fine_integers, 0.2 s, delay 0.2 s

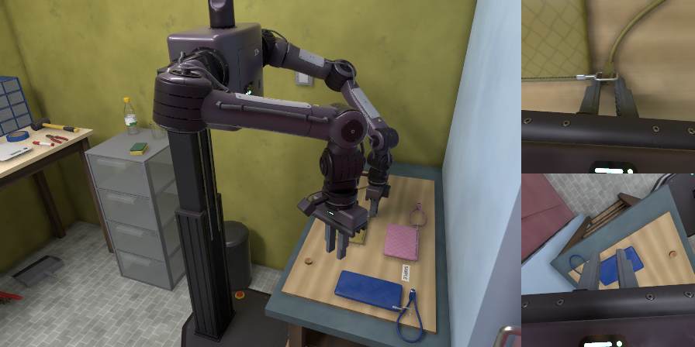R 472 -360 1127, 0 0 -100, -87 49 0, 20. L 510 186 884, 0 -1 -100, 13 99 -1, 18. Base. Camera 576 -992 1650, -35 81 -47, 93 37 -4
47213,-35982,112651,15931,-27071,-2,1968,50970,18568,88378,2046,31335,-126,1769,0,0,0

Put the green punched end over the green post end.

47190,-35981,112664,15936,-27070,-5,1968,51005,18551,88420,2054,31344,-118,0,3,-20,2
